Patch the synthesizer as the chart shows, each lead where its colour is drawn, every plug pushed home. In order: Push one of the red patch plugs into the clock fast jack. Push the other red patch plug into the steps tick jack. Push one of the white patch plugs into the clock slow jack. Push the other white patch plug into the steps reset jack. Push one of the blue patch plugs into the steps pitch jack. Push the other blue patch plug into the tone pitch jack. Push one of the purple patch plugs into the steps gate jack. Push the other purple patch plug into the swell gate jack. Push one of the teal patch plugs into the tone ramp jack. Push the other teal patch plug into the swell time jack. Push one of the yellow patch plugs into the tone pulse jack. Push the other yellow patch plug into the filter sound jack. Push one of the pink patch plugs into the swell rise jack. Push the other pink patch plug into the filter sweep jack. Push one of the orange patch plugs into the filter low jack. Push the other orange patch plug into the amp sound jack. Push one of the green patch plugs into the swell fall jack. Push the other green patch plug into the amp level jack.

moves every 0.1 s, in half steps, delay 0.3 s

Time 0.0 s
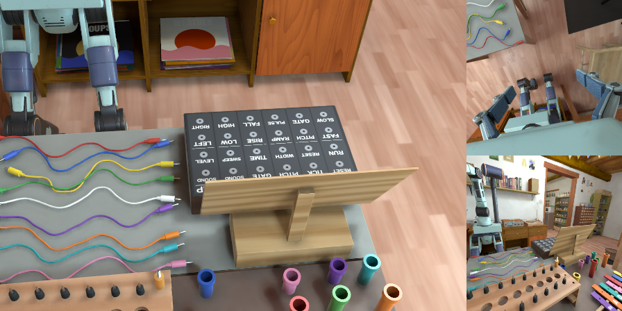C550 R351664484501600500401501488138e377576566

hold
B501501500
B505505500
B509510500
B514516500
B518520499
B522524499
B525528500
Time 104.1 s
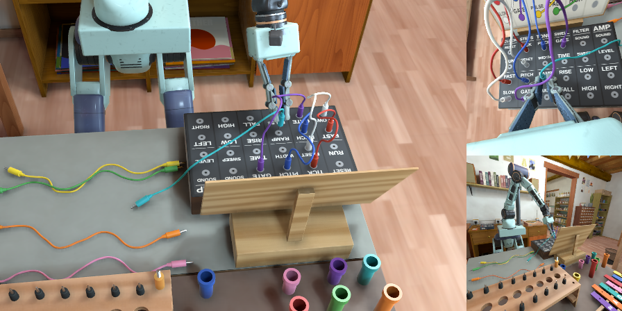C550 R536705457515585450404500471011e464583503

R500510500
R500508500
hold
R500504500
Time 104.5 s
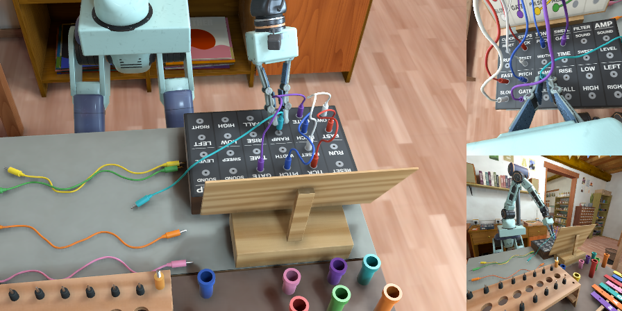C550 R536708457516585449404500471011e466584501

hold
hold
R500508500
R498514499
R498522499
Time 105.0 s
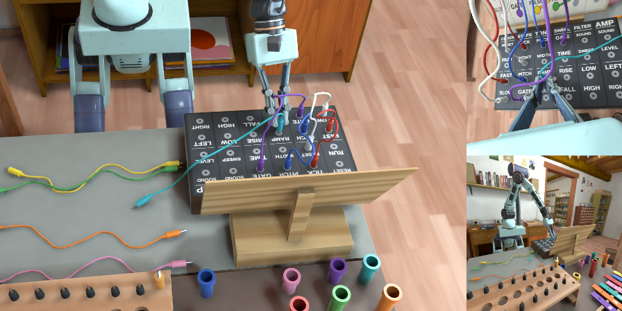C550 R536709457516584449404500471011e467585501

R498528499
R498530499
R498532499
hold
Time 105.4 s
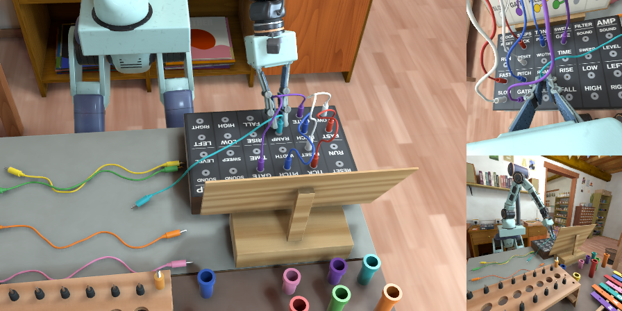C550 R536710457516584448404500471011e467585500

R498524499
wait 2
R498514499
R498504499505500504510e494502492
R499502502503500503509
R500502500502500501500
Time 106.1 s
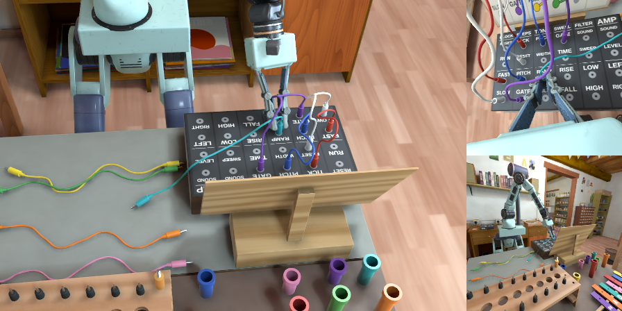C550 R536712457516583447404500471011e469586499

hold
R500498500
R499494504
R495486509
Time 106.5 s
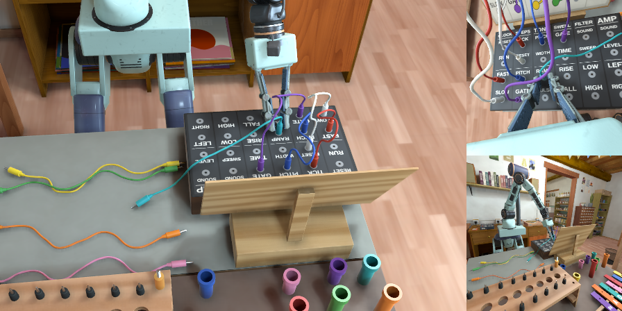C550 R536712457515584449404500471020e468586499

R491470516503496505500
R483458522505490510500
R468450523512482516500
R449448522516476522500
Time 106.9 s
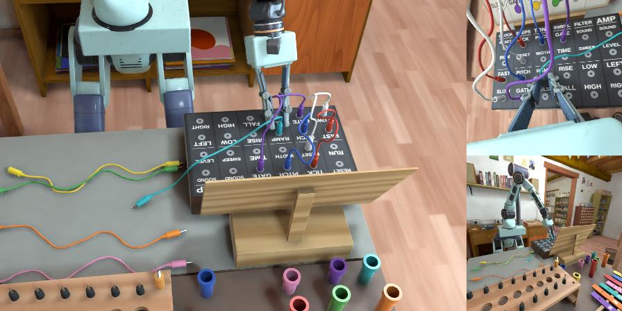C550 R535710458515585449404500471020e467585500

R433460513517470526500
R419476504516466528500
R409490495514468528500
R405502487513470525500
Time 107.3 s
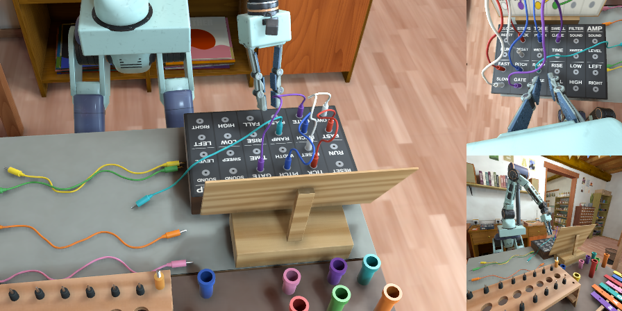C550 R528700463511590457409492459020e457579510

R405510483511470524500
R405516481507472523500
R406522479507470525500e484502491
R412526479508470528500
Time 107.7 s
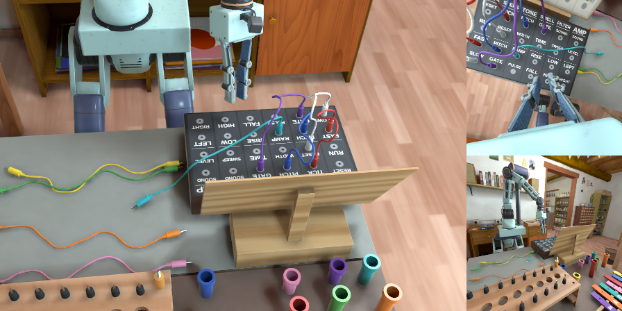C550 R510697463502595469425481437020e449576519

R420526481506470527500
R433524487505474525500
R454516492505480518500
R475510494502488513500
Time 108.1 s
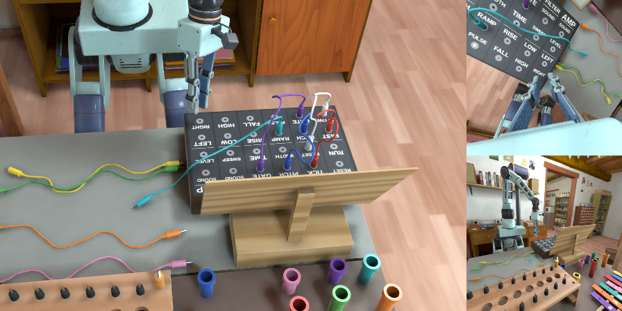C550 R490702458492596475445474421020e445576518

R489504496500494506500
hold
hold
hold
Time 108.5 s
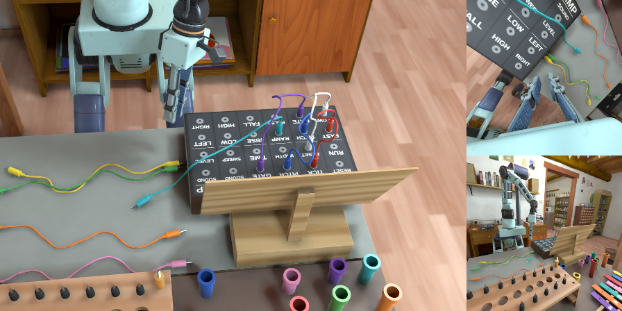C550 R479705456482595476462471412020e444577513

R499500491503496505524
R494502477503490509500
R490506457506484514500
R485506441509476519500
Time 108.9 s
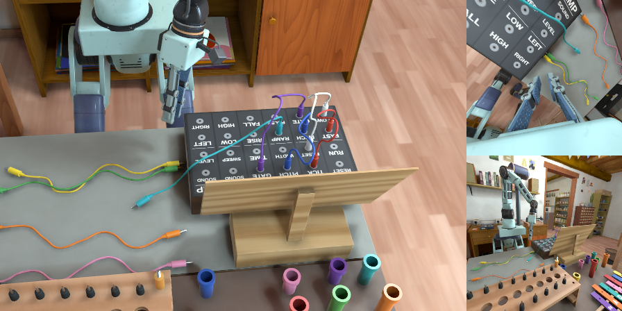C550 R479705456481595476464470412020e444577513

R481510425511470524500
R478512416512466529500
R479518414513464531500
R479520418513460533500
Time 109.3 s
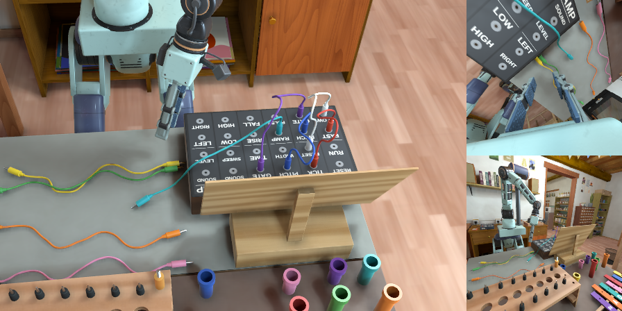C550 R476706445473594478481472406044e442581501

R481524425513458533500e517558426
R484526436513460533500
R488528452511464531500
R494524467511466526500
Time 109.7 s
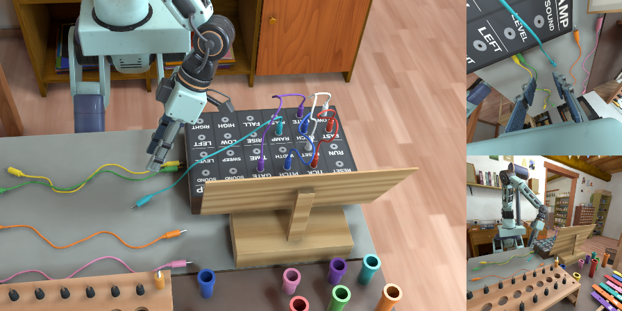C550 R472710427458588478514483403044e443593481

R496516480507476519500
R499510491503486511500
R501504498501492504500
R500502500
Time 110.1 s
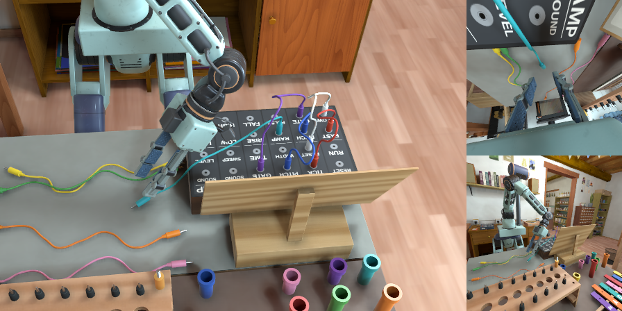C550 R469716417446580474541498409044e448603470

R500500500500500500500
hold
R499502502500500500477
R496504501
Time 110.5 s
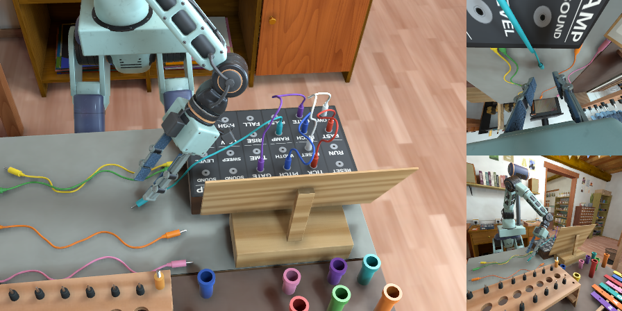C550 R469717416445578472546500411044e450605469

R494510498
R493518496501498498500
R491524495
R490528497501498498500
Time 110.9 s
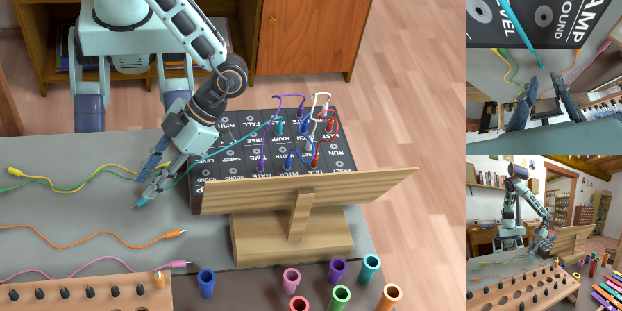C550 R469717416445578472546500411028e450605468

R494530498
R498526499
R502518501500498500500
R502512501
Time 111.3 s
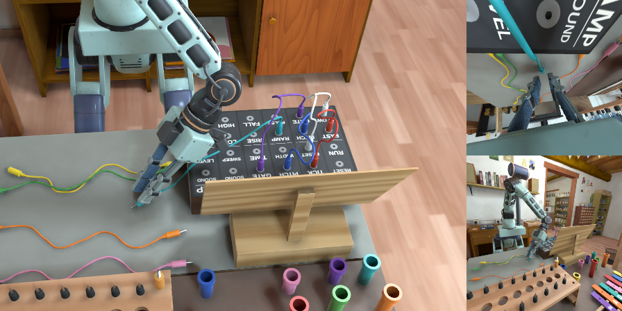C550 R467723416446579472547500412021e449607467

R502508501
R502504501
hold
hold
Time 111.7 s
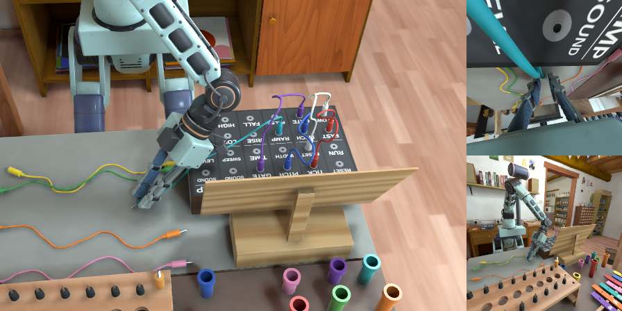C550 R467727416446579471547500412021e450609465

R500500500500500500479
hold
hold
hold
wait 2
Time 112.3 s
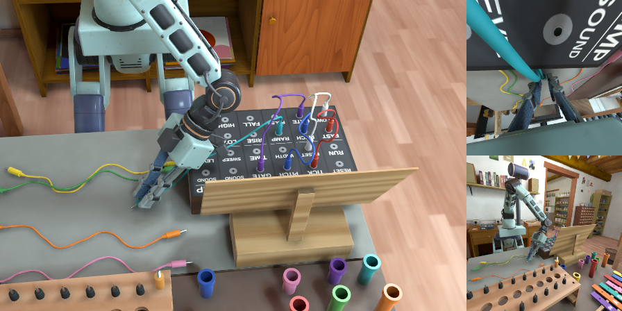C550 R467727416446579471547500412012e450610465

R500496500501500498500
R500486500501502496500e484492503
R503468503503504490500
R507446504506506481500
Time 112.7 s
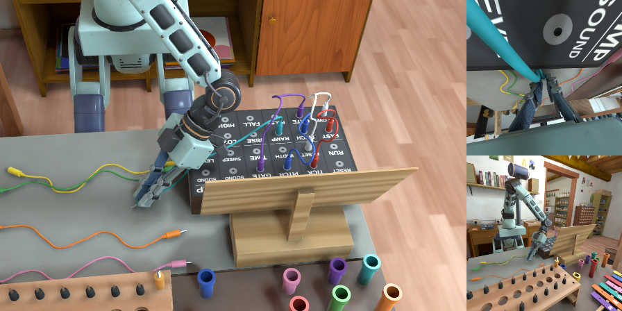C550 R467727416446579471547500412011e450610465

R518428510510510469500
R530418518513516458500
R547418525512518454500e435456553
R563426532512520454500
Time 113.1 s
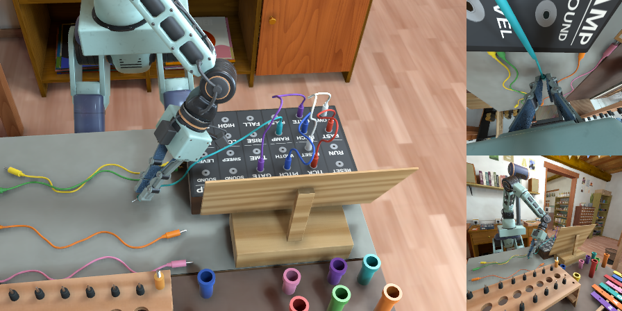C550 R468720416452584474545499411011e445604469

R577442541512520455500
R589458544511520459500
R595474546510518461500
R598488547511518459500
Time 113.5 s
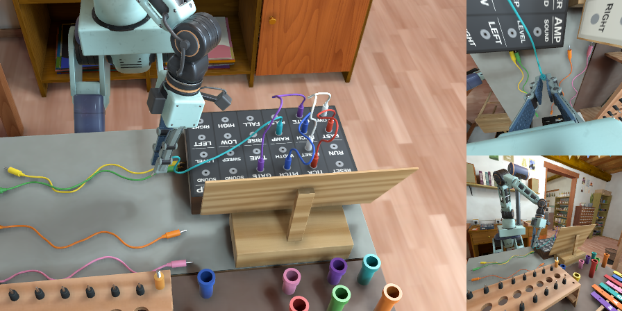C550 R478703422479597486532494405011e432594480

R599502545510520455500e473508498
R594516540510520453500e466518487
R586528533511520451500e461526477
R572534524508518454500e456534472
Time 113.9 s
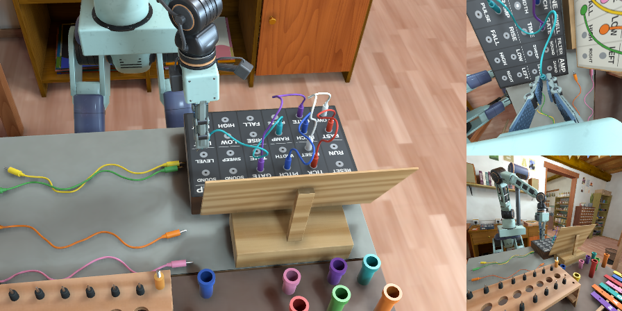C550 R498696432508600495516493402011e429592484

R553532517506514460500e459536470
R532524510504508472500e468532475
R517516505503506484500
hold
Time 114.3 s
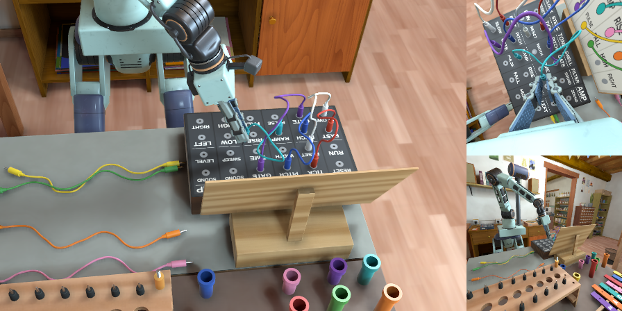C550 R517701439540592498500497400011e422597480

R500502500501500498500
hold
hold
R500504500
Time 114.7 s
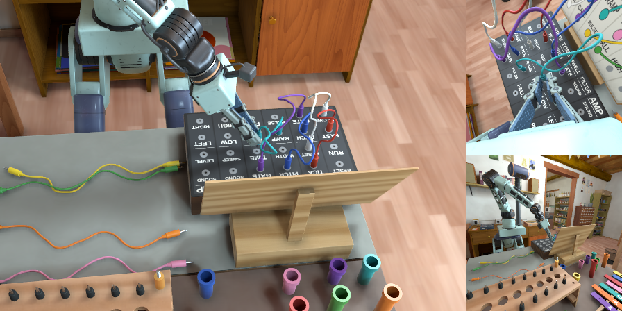C550 R521705440552585497494500400011e418601477

R500510500
R500514500
R500516500499500502500
R500516500
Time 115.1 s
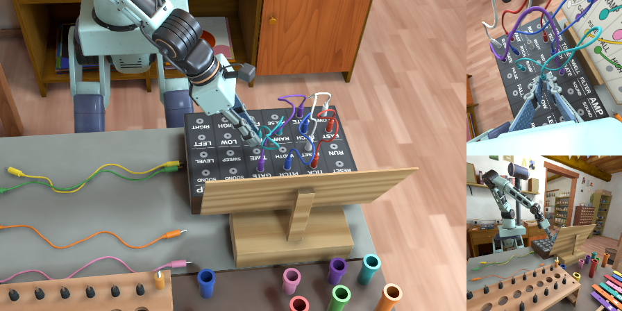C550 R521705440553585498495500400011e417601477

R500514500
R500516500
R499520502
R497524501
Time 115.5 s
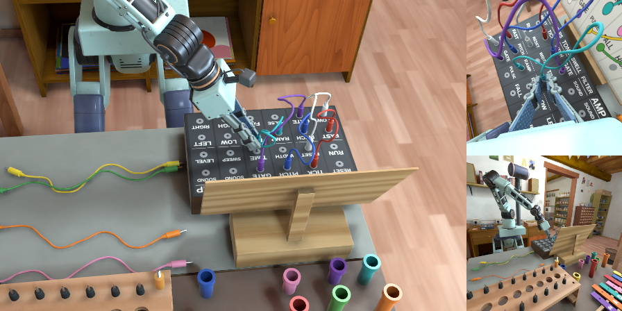C550 R521708440552585497495500400011e418602475

R497526501
R500528500
R500526500
R498524499
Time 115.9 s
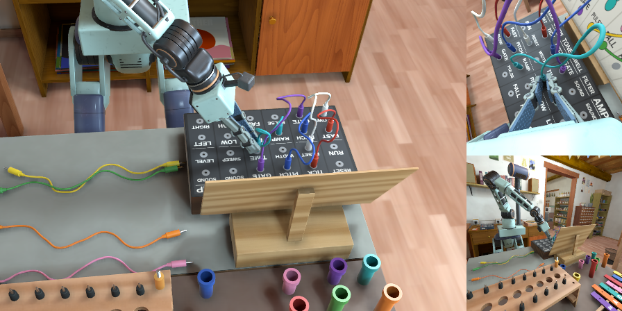C550 R521710440553585497495499400011e419603474

hold
hold
R500514500
R500504500503500505510
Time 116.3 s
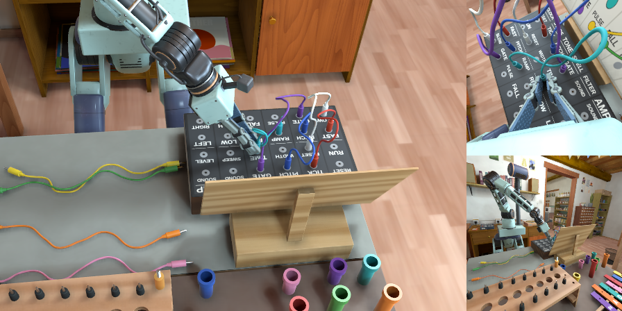C550 R521711440554584497495500400011e418604473

R500502500501500504509
hold
hold
hold
